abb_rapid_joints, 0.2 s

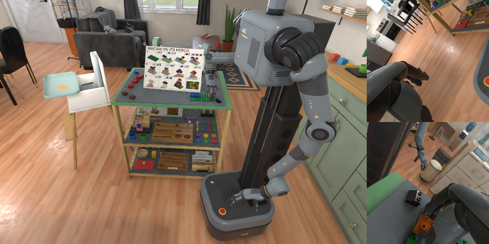R joints -51 19 26 123 74 -92 -106, 128 -393 839, 1 0 -100, 18 98 1, 25, tips 18 24 123, 25 66 125, 6 65 124, -14 43 56. L joints -28 23 -46 55 42 30 -40, 112 261 536, 19 14 -97, -85 52 -9, 96, tips 17 13 122, 29 -106 123, 6 -107 125, -18 -107 121. Torso joints 771. Base. Camera 559 818 1520, -16 -79 -59, -98 18 2
T_ROB_R: MoveAbsJ [-50.8,19.2,25.9,122.9,74.1,-91.9,-105.6], vmax, fine, tool0;
T_ROB_R: g_MoveTo 25.4;
T_ROB_R: Set_thumb [17.8,23.7,123.3];
T_ROB_R: Set_index [25.2,65.8,124.6];
T_ROB_R: Set_middle [5.6,65.4,124.1];
T_ROB_R: Set_ring [-13.6,43.1,56.1];
T_ROB_L: MoveAbsJ [-27.9,23.4,-45.6,55.0,42.1,29.7,-40.2], vmax, fine, tool0;
T_ROB_L: g_MoveTo 96.0;
T_ROB_L: Set_thumb [16.9,12.7,121.9];
T_ROB_L: Set_index [29.1,-106.0,123.5];
T_ROB_L: Set_middle [5.6,-107.0,124.6];
T_ROB_L: Set_ring [-18.0,-107.0,121.0];
Set_torso [771.1];
Set_base [0.0,0.0,0.0];

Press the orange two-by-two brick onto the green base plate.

T_ROB_R: MoveAbsJ [-50.2,19.3,25.4,121.5,73.7,-91.5,-106.1], vmax, fine, tool0;
T_ROB_R: g_MoveTo 10.5;
T_ROB_R: Set_thumb [20.9,54.0,113.1];
T_ROB_R: Set_index [24.2,49.8,119.5];
T_ROB_R: Set_middle [5.6,51.0,118.1];
T_ROB_R: Set_ring [-13.4,42.6,56.5];
T_ROB_L: MoveAbsJ [-28.1,23.3,-45.4,55.2,42.0,29.5,-40.4], vmax, fine, tool0;
T_ROB_L: Set_middle [5.6,-106.9,124.6];
Set_base [-0.1,0.0,0.0];
